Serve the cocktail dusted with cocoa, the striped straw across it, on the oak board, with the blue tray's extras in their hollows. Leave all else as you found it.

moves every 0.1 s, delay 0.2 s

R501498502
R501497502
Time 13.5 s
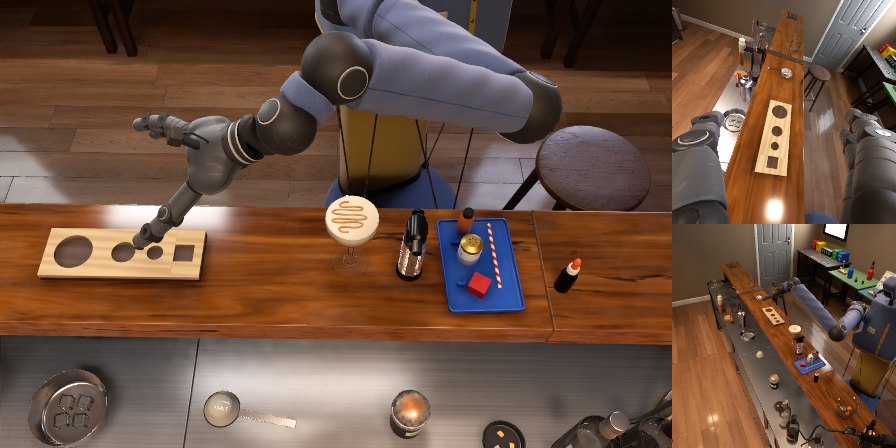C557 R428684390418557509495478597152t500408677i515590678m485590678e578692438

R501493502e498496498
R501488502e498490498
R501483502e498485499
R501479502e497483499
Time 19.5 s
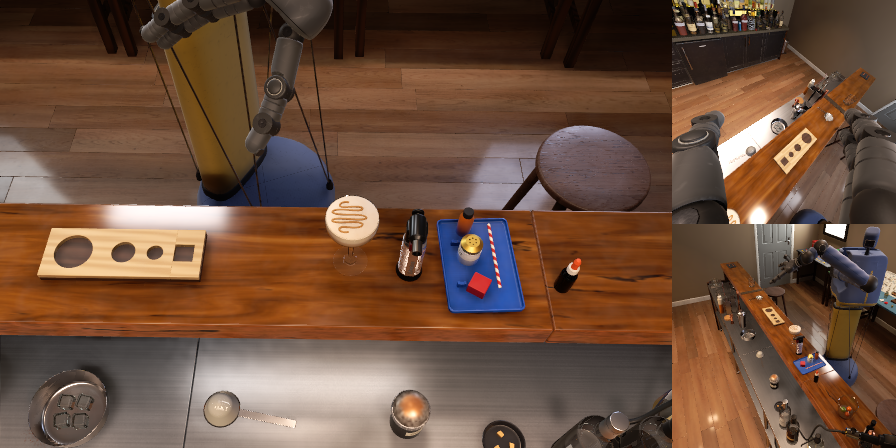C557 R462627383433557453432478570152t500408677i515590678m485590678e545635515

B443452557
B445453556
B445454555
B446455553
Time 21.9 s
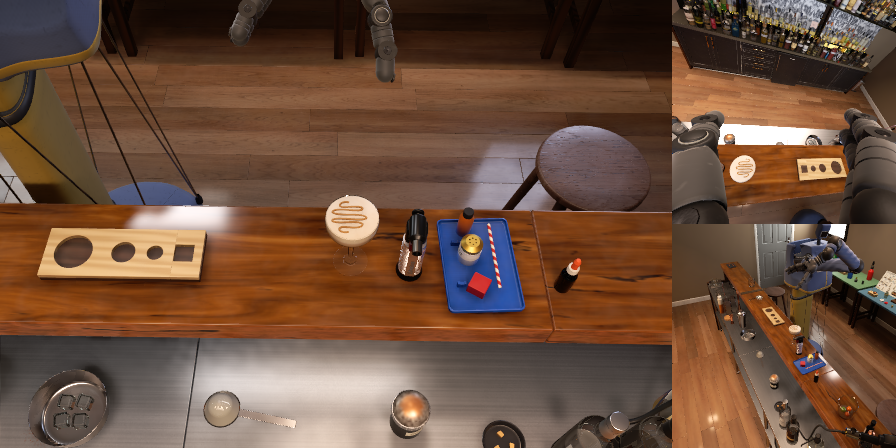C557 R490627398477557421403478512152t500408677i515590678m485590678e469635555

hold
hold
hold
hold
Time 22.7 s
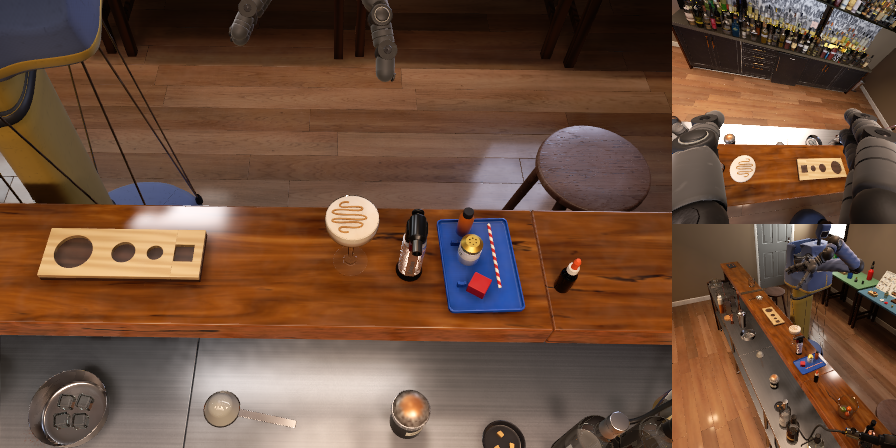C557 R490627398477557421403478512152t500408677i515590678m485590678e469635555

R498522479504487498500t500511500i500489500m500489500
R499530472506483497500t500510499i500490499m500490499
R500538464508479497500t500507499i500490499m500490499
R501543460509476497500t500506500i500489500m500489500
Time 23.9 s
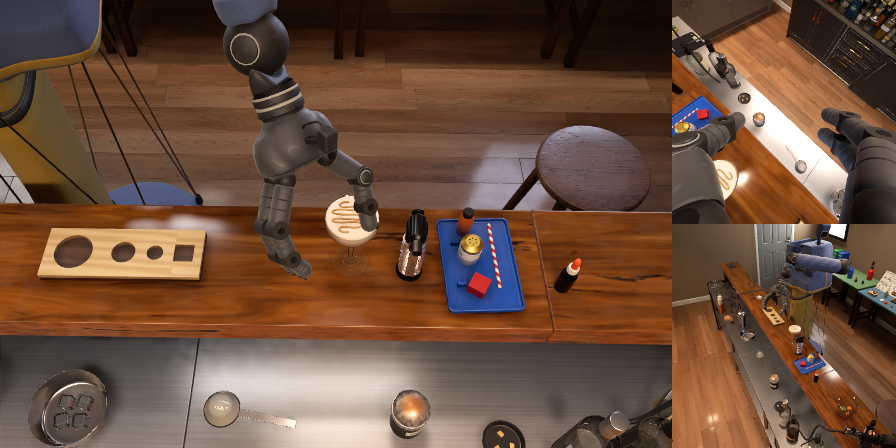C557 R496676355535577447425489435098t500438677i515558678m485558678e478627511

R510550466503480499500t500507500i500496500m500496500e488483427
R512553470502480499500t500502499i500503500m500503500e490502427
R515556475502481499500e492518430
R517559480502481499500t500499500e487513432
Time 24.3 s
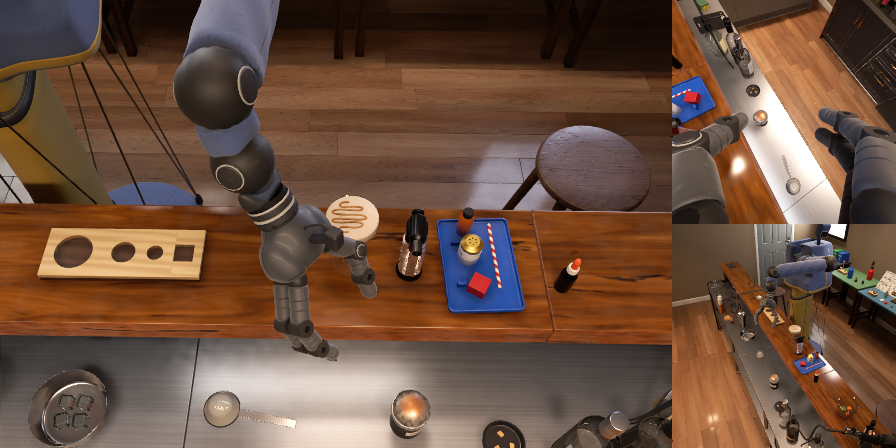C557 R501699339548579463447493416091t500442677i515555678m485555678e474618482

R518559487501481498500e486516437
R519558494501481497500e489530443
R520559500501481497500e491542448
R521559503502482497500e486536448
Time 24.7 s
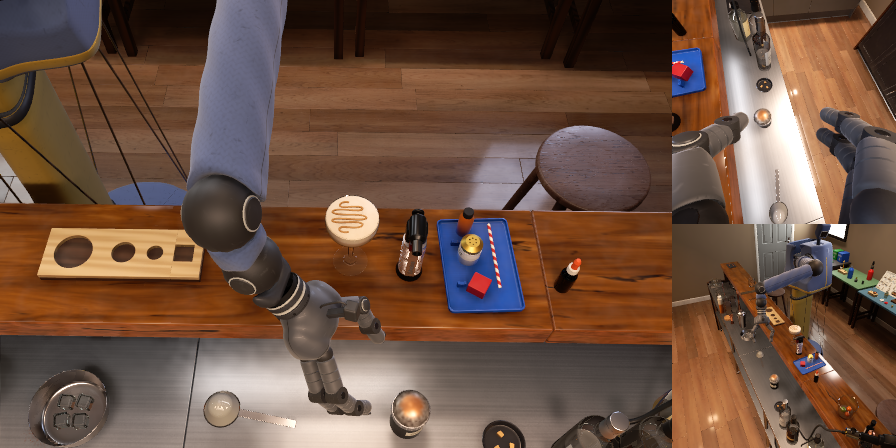C557 R509725331557580480473495404094t500441677i515557678m485557678e469623456

R521560506502483497500e482533447
R521559508501483496500e483542450
R521558510501483496500e485554458
R520557511502485497500e483557461
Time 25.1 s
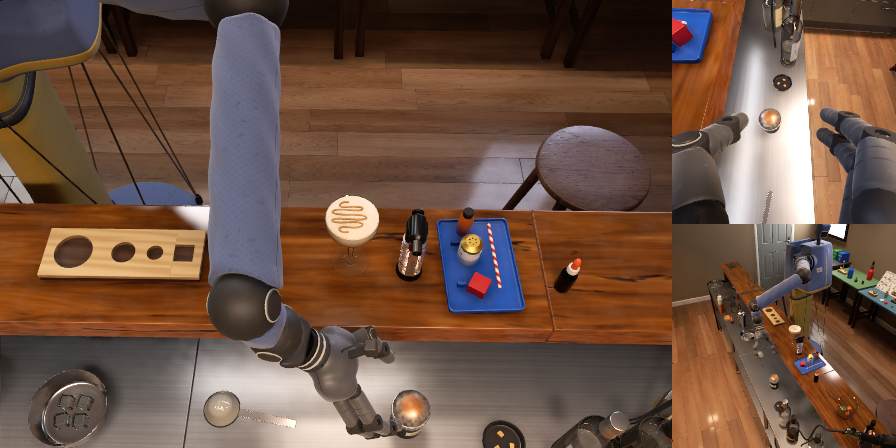C557 R520751332563578498499498400094t500441677i515557678m485557678e464637437

R515551510502489498500
R509542507501492498500
R504530505501495498500
R500520503
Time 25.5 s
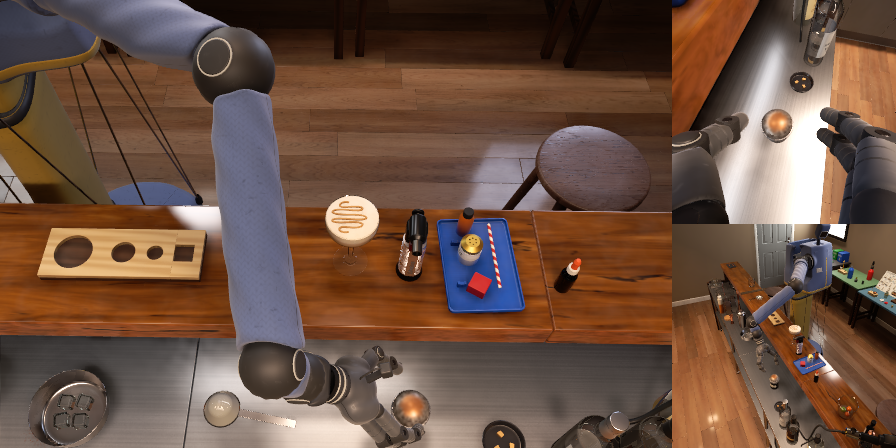C557 R528775336565575512518500402094t500441677i515557678m485557678e458657423

R498508502
R498501502
hold
hold
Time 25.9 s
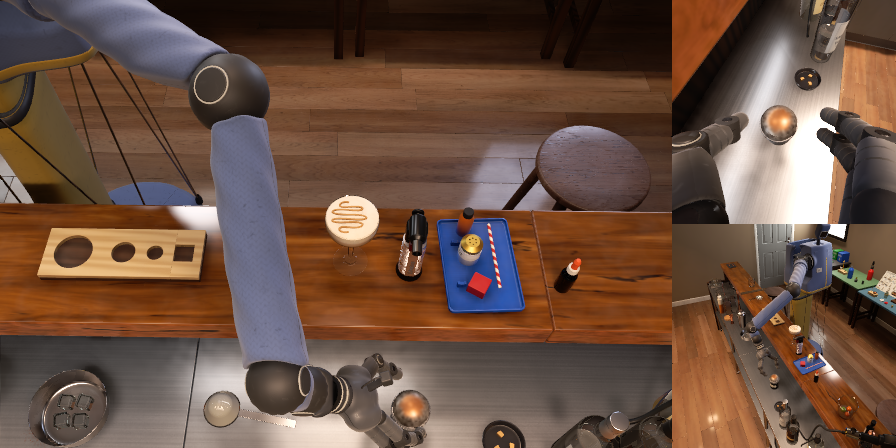C557 R529783337566574515521501402094t500441677i515557678m485557678e456665420

hold
hold
hold
R497496502
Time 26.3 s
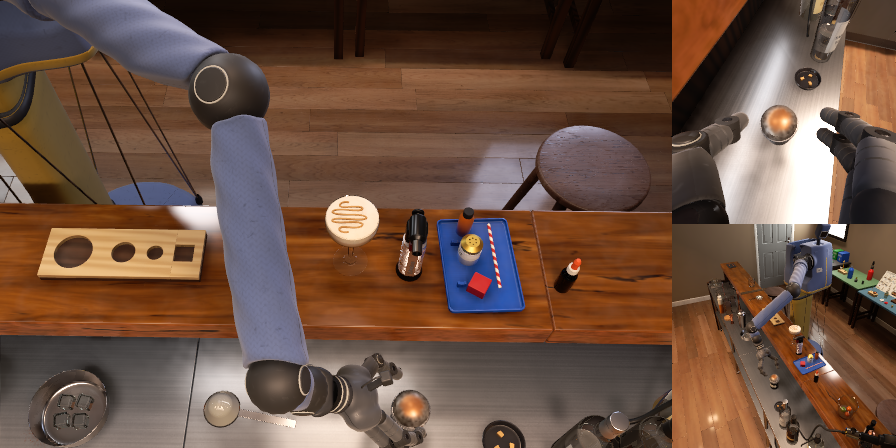C557 R529783337566574514521501402094t500441677i515557678m485557678e456666420

hold
hold
hold
hold
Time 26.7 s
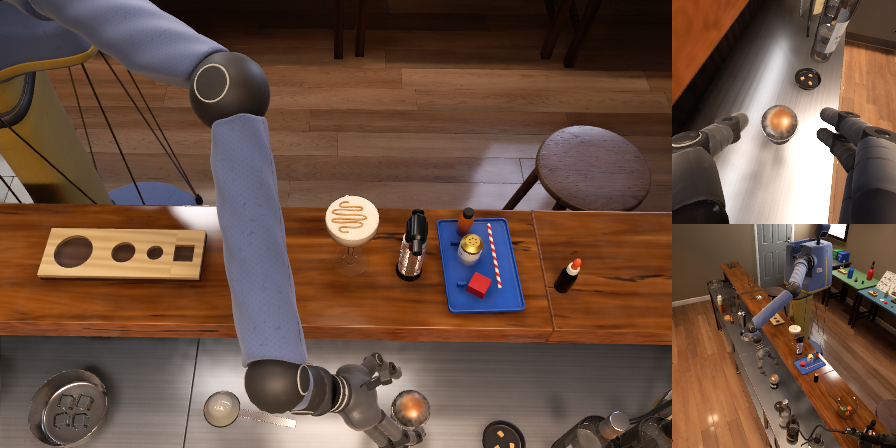C557 R529783337566574514521501402094t500441677i515557678m485557678e456665420

hold
R498498502
hold
hold
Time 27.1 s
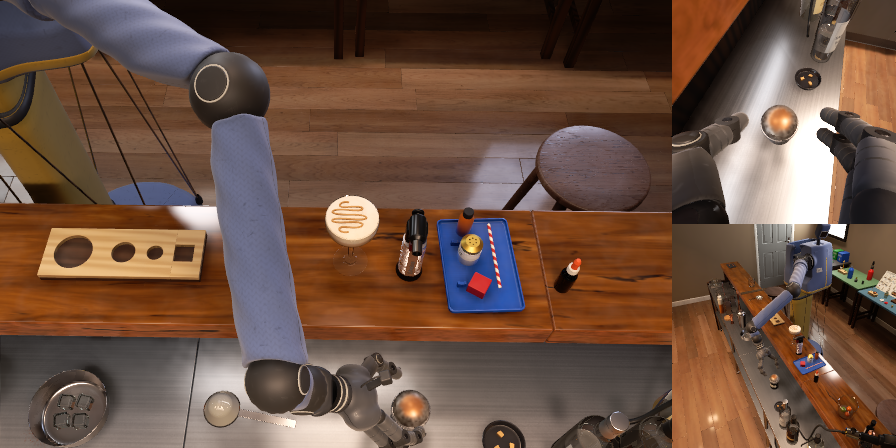C557 R529783337566574514521501402094t500441677i515557678m485557678e456665420

hold
R502505503499500500500
R506513505
R509522508
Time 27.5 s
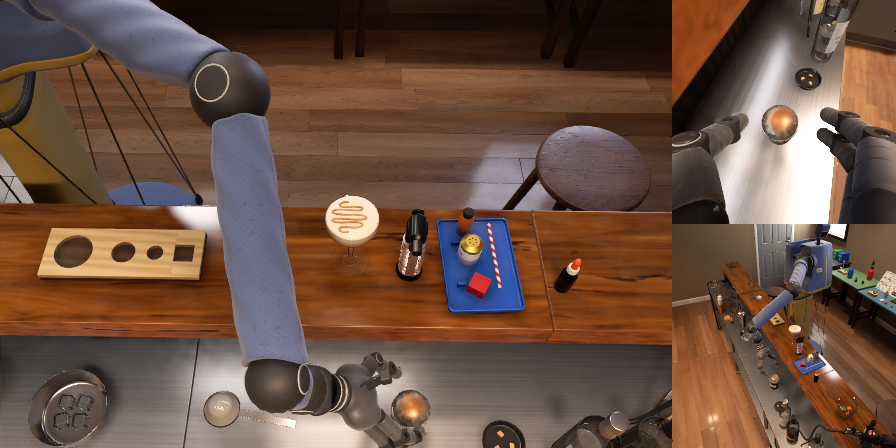C557 R529783337566574514521500402094t500441677i515557678m485557678e456665420

R509528508
R505531506
R502530504
R499529502e491543496
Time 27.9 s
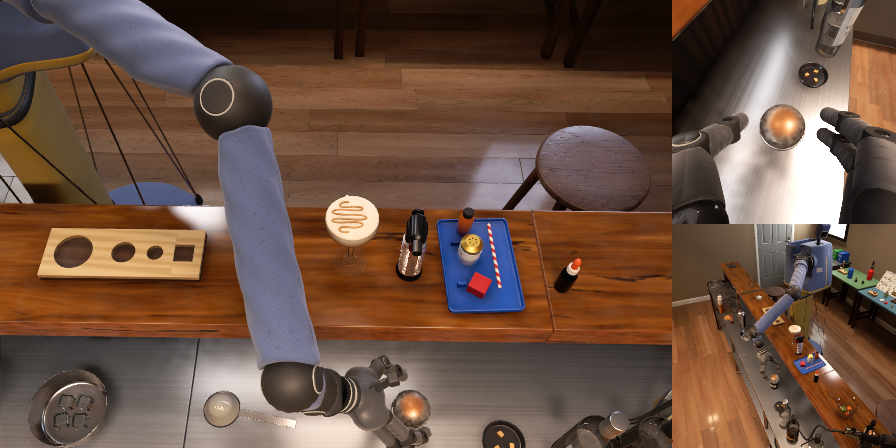C557 R533794339565574514521500402094t500441677i515557678m485557678e456673421

R498528502e492547501
R498524503e490539497
R499517503e490529496
R498507501e492520496
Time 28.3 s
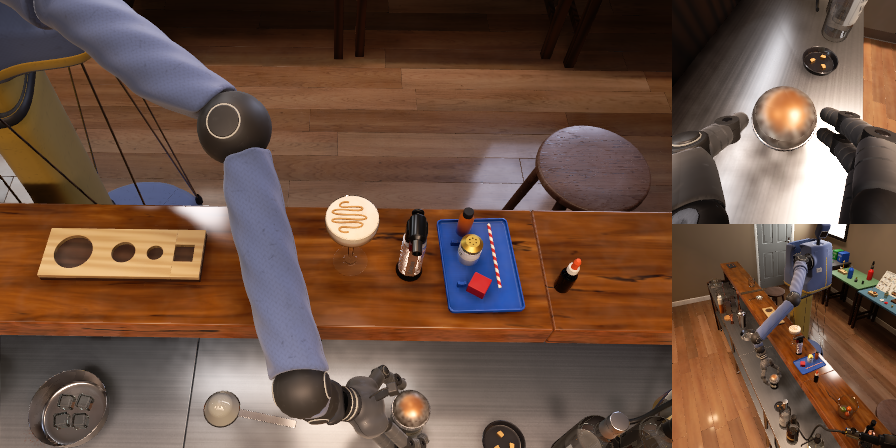C557 R534808340565574514521500402094t500441677i515557678m485557678e455687422

R498501502
hold
Rt500505500i500496500m500496500
Ri500495500m500495500
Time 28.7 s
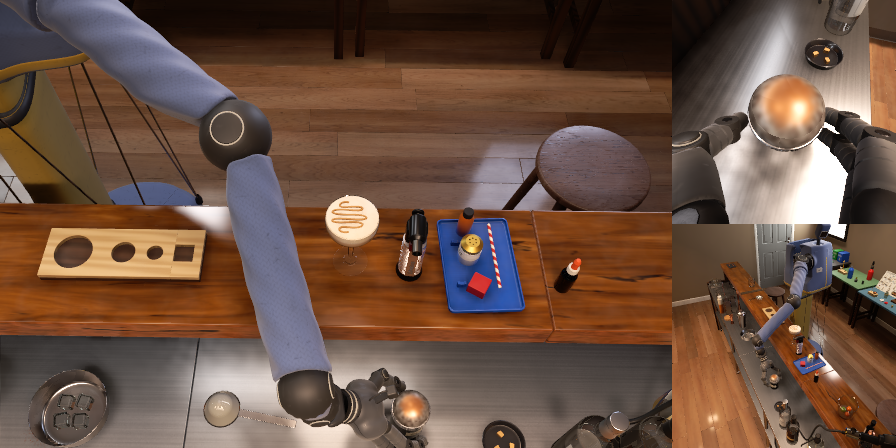C557 R534811340566574514521500402094t500441677i515557678m485557678e454693423

R498498501t500505500i500495500m500495500
Rt500504500i500495500m500495500
Rt500504500i500495500m500495500
Rt500504500i500495500m500495500
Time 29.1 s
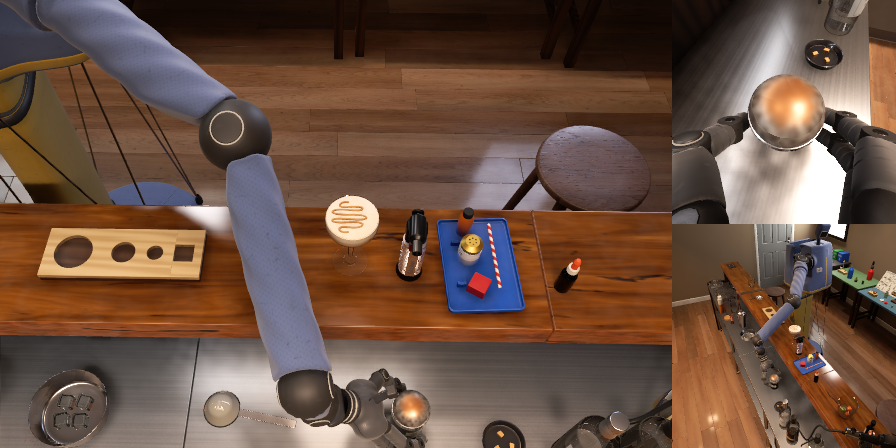C557 R534811340566574514521500402084t500446677i515553678m485553678e454693423

Rt500505500i500495500m500495500
Rt500505500i500495500m500495500
Rt500505500i500495500m500495500
Rt500505500i500495500m500495500
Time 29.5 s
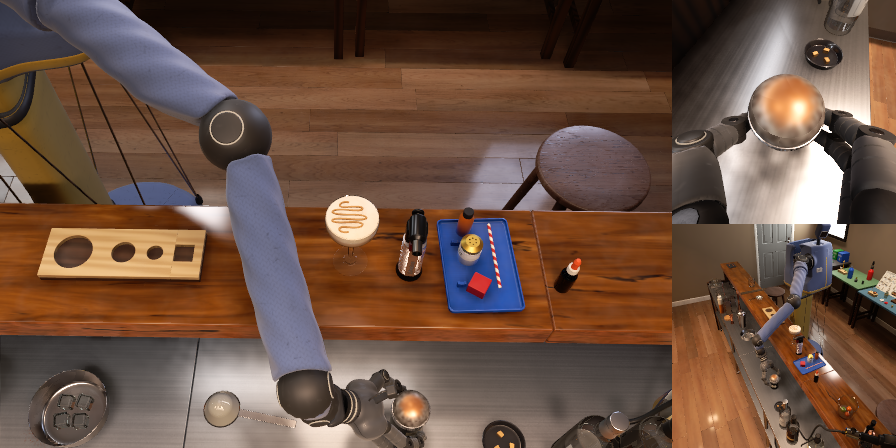C557 R534811340566574514521500402073t500451677i515547678m485547678e454693423

Rt500505500i500495500m500495500
Rt500505500i500495500m500495500
Rt500503500i500498500m500498500
Rt500511498i500492499m500493499
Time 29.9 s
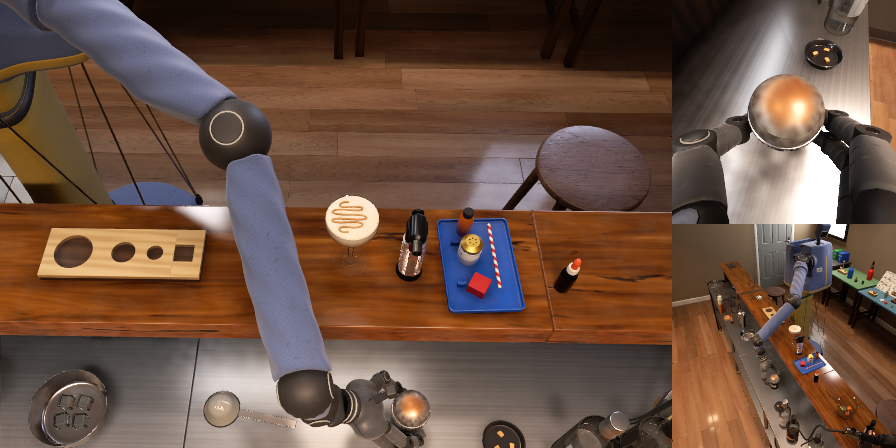C557 R534811340566574514521500402064t500456677i515542678m485542678e454693423

Rt500518496i500487498m500487498
Rt500521495i500484497m500485497
Rt500521495i500483497m500483497
hold
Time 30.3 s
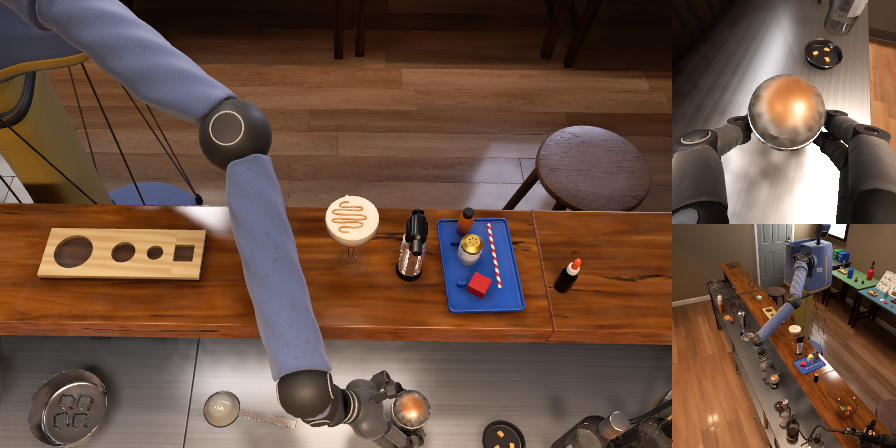C557 R534811340566574514521500402061t500457677i515542678m485541678e454693423

hold
R498489502
R498479501
R499466501
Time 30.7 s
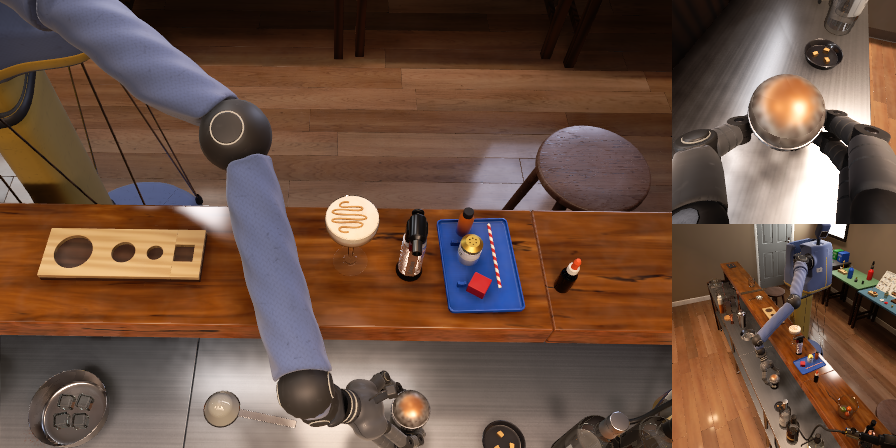C557 R533811340566574514521500402061t500458676i515541678m485541678e454693423

R499456501
R499449501499499499500e503473497
R497446499497499496500
R495443493494499492500
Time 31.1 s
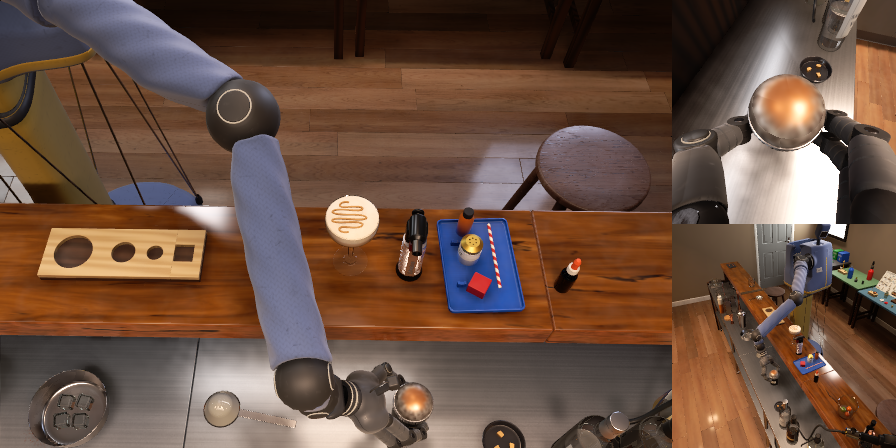C557 R533796340566574513521499402061t500458676i515541678m485541678e458684425

R494443489489499488500
R493445485482499484500
R492448484476499481500e509480515
R491453487472500482500e511483521
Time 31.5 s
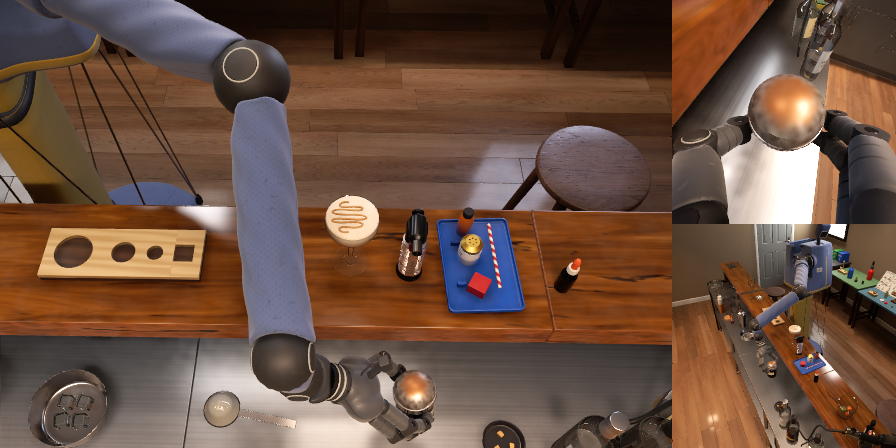C557 R532772335575566505521483404061t500458676i515541678m485541678e463669430

R491455490469502485500e515485529
R493455496467503489500e516482538
R492453502466504492500e516477542
R493447510466504496500e514466547
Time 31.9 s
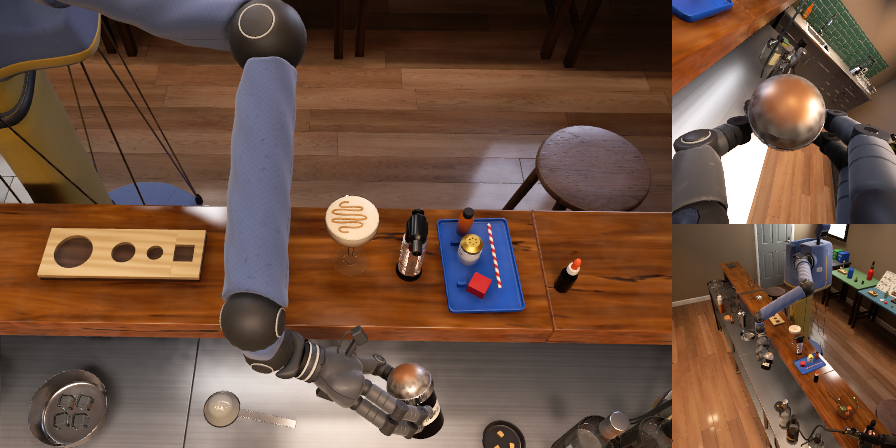C557 R529752329588544480512441420061t500458676i515541678m485541678e469659442

R492445516466505500500e511457548
R493441522466505503500e505447550
R492440527467505506500e500443547
R492441531468505508500e495442549
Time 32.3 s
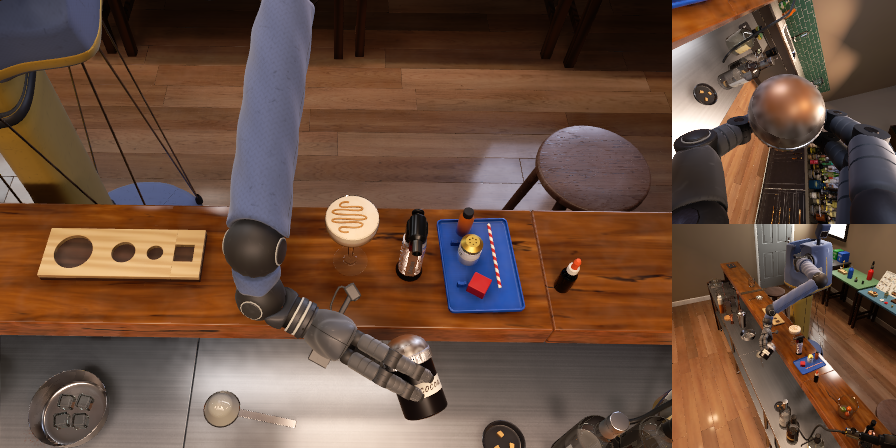C557 R526729333587526458507409458061t500458676i515541678m485541678e476646464

R492443534469506510500e492447549
R492447537469507512500e490453551
R490452539470507513500e490464552
R488458540471508515500e491477553
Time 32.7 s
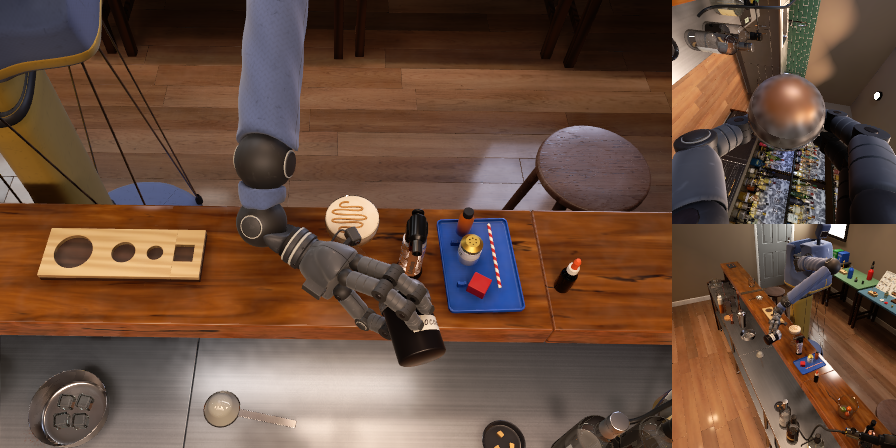C557 R523705345581515443520402502061t500458676i515541678m485541678e476623488

R487465540471509516500e494493557
R486471541471511517500e496510561
R485478542472512517500e498526565
R485483542474512518500e497536565
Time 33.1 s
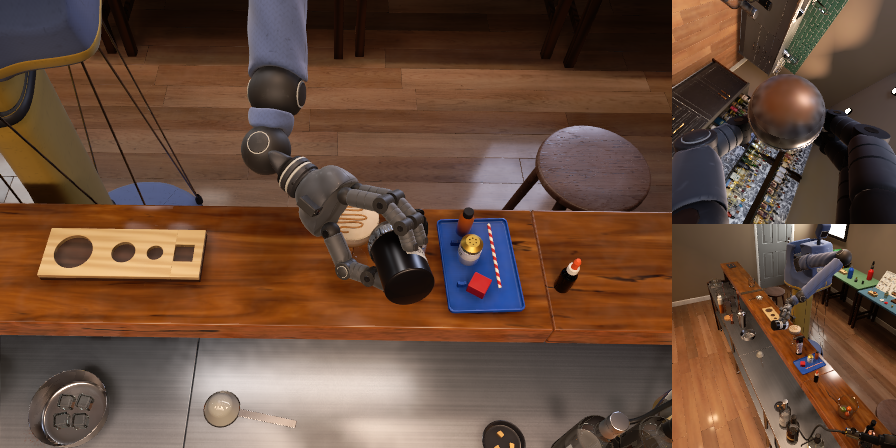C557 R518688362571507430545419538061t500458676i515541678m485541678e472612514

R484490540475512519500e496541564
R483498537477513519500e494544556
R484507532480512517500e495544546
R489518524486509513500e498544531
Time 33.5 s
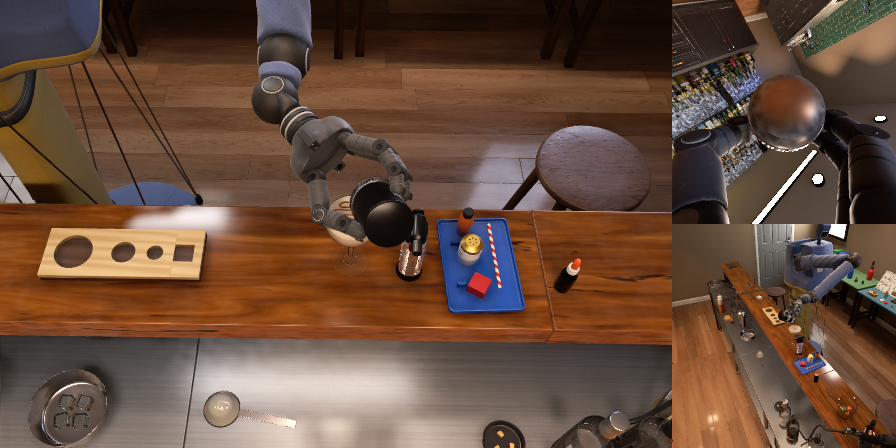C557 R511682379558498418572453552061t500458676i515541678m485541678e470623543

R493527515491506508500e502543517
R496527508495504504500e504534506
R498519503e504522500
R498508502
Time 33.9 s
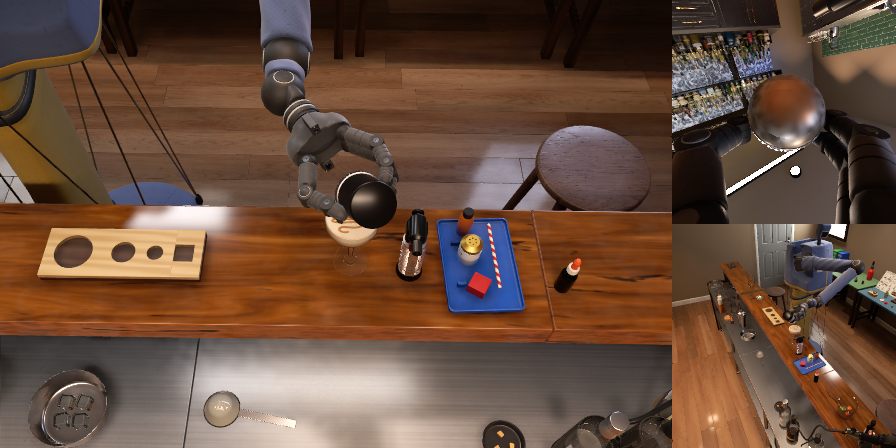C557 R507691387549493413584476549061t500458676i515541678m485541678e469639558

hold
hold
hold
hold
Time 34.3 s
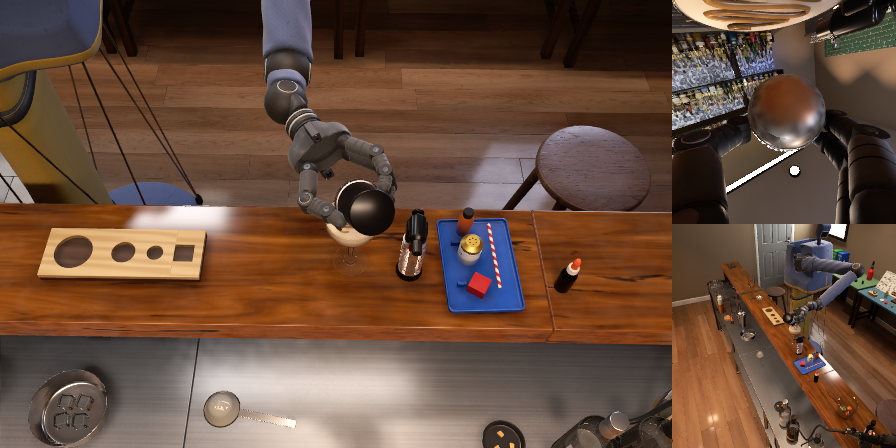C557 R507694388548492413584477549061t500458676i515541678m485541678e469645559

hold
hold
hold
hold
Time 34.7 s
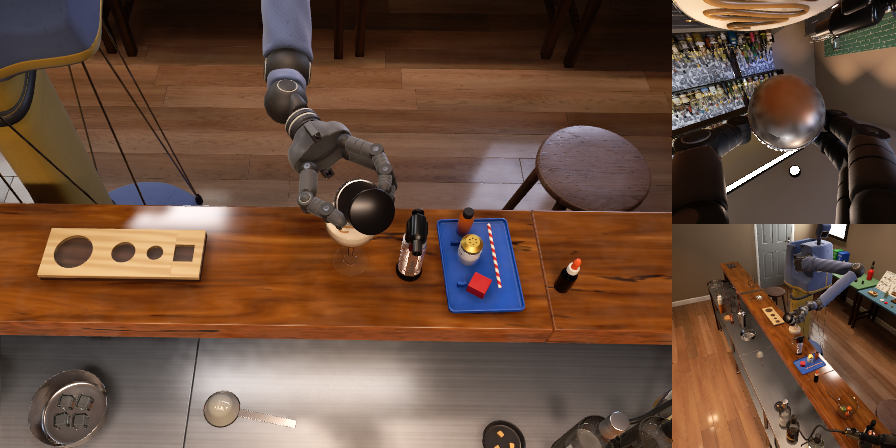C557 R507694388548492413584477549061t500458676i515541678m485541678e469645559

hold
hold
hold
hold
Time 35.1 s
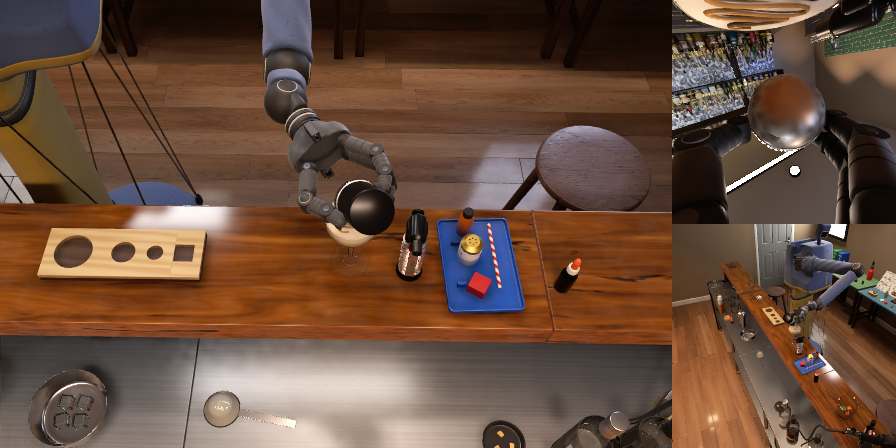C557 R507694388548492413584477549061t500458676i515541678m485541678e469645559

R499469501500499500500e496475500
R499449501e491457501
R497484501e499489498
R497530501e509530494
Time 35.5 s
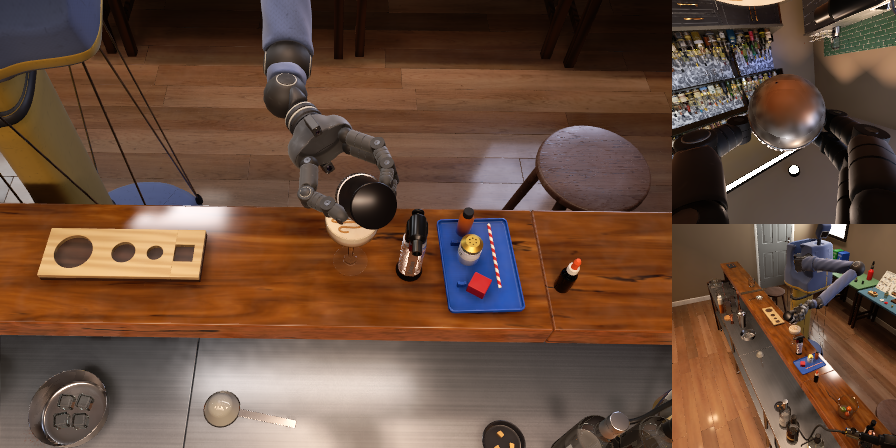C557 R507686387549492413584477549061t500458676i515541678m485541678e469641559

R500510500e505511496
R501470500e495476501
R498488502e499493500
R495528503e508528495
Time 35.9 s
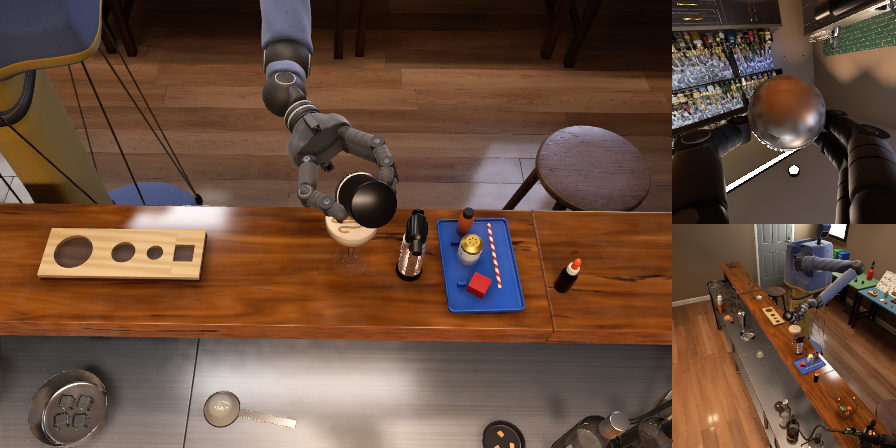C557 R507687387549492413584477549061t500458676i515541678m485541678e469640559

R497507501e504511496
R500468500e494476500
R498490501e499494499
R496529502e508530495
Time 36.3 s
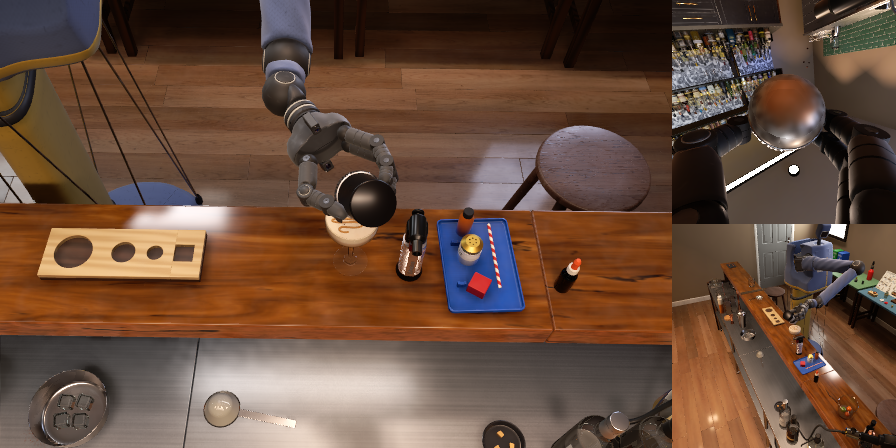C557 R507686387549492413584477549061t500458676i515541678m485541678e469640559

R498508501e504511496
R500469500e495474500
R498489501e500491498
R496528502e508529495
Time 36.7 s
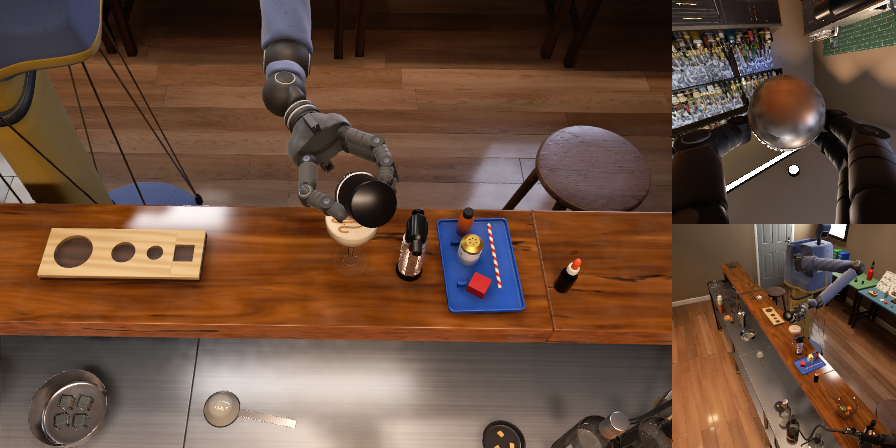C557 R507687387549492413584477549061t500458676i515541678m485541678e468640559

R498508501e504512497
R500469500e495475501
R498488501e499493498
R496530503e508529495
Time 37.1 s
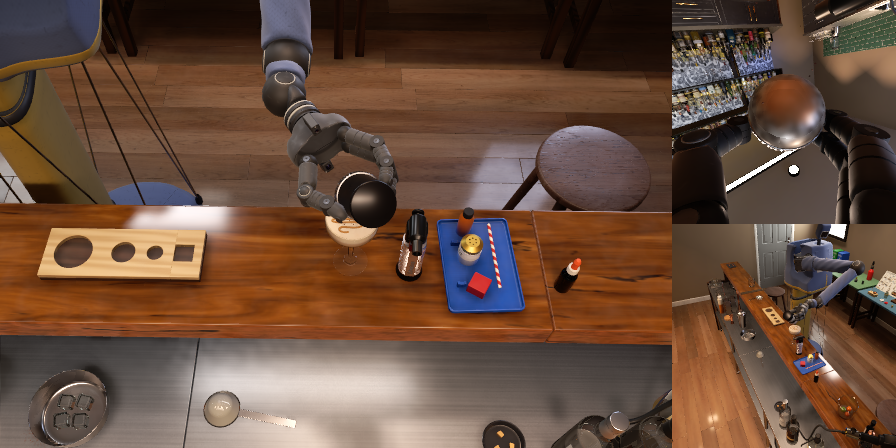C557 R507686387549492413584477549061t500458676i515541678m485541678e469640559

R498508502e504509497
R500468500e495474500
R498490501e499495498
R496529502e508529495
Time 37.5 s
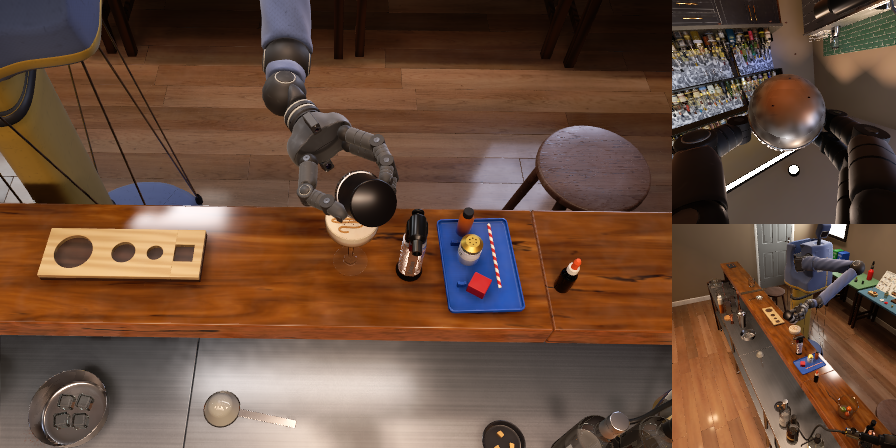C557 R507686387549492413584477549061t500458676i515541678m485541678e469640559

R498508501e504511497
R500468500e495475500
R498490501e500492498
R496529502e508528495
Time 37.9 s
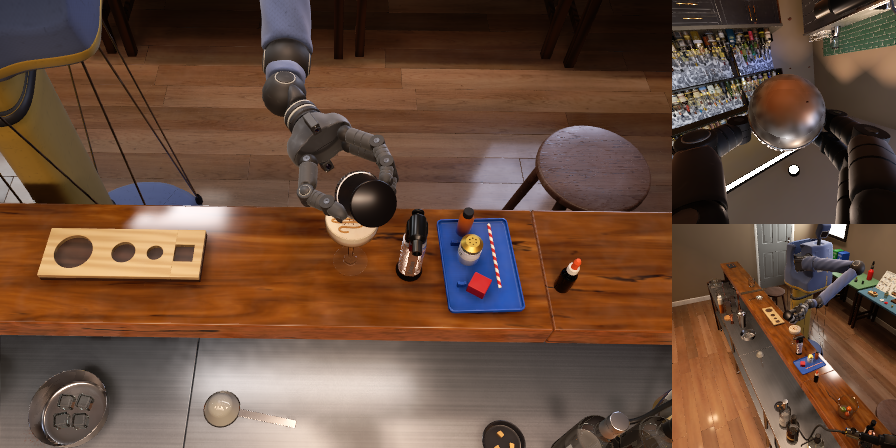C557 R507686387549492413584477549061t500458676i515541678m485541678e469640559

R498508501e504511497
R500468500e494475501
R498489501e500492499
R496530502e509528495
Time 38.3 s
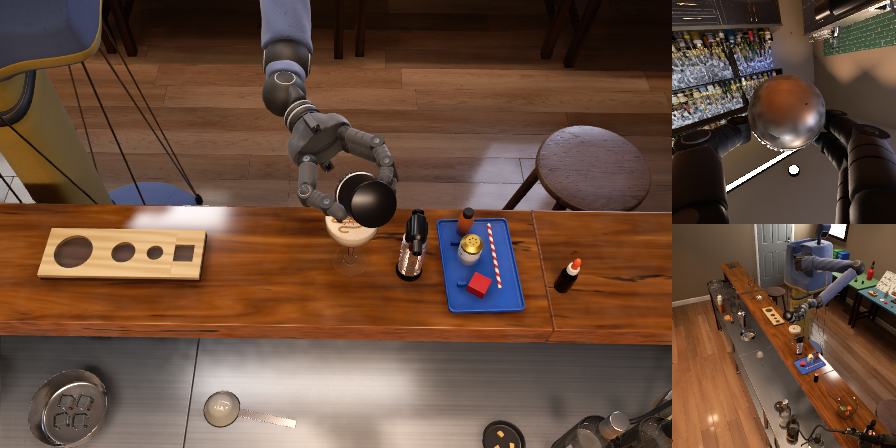C557 R507686387549492413584477549061t500458676i515541678m485541678e469640559

R498507501e504511497
R500469500e494476501
R498489502e499493499
R496529503e508528495
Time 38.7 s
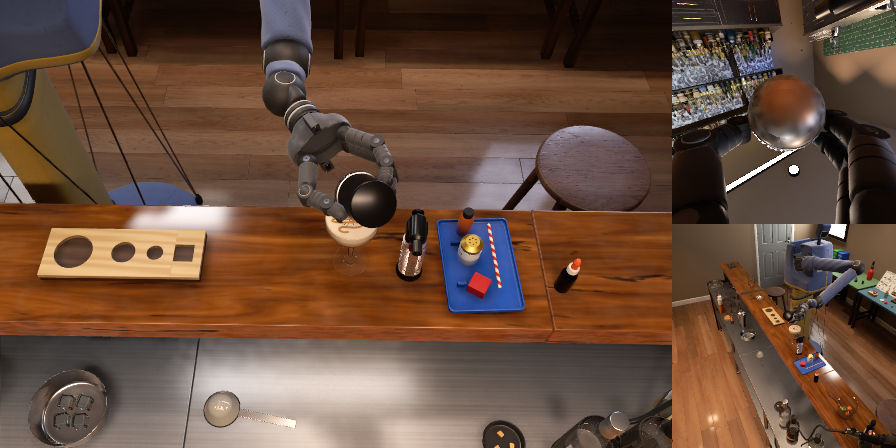C557 R507687387549492413584477549061t500458676i515541678m485541678e469640559

R498508501e504511497
R500469500e495476500
R498488501e499493498
R496529502e508529495
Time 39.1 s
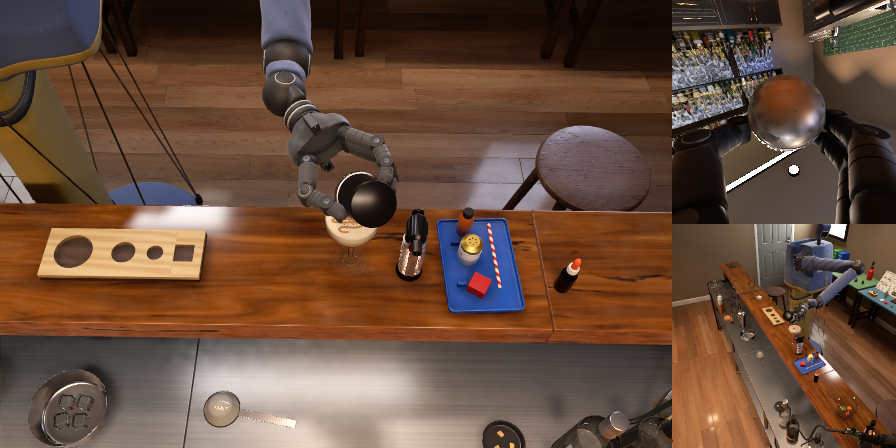C557 R507686387549492413584477549061t500458676i515541678m485541678e469640559

R498509501e504511497
R500468500e495474500
R498489501e500491498
R496529502e508530495
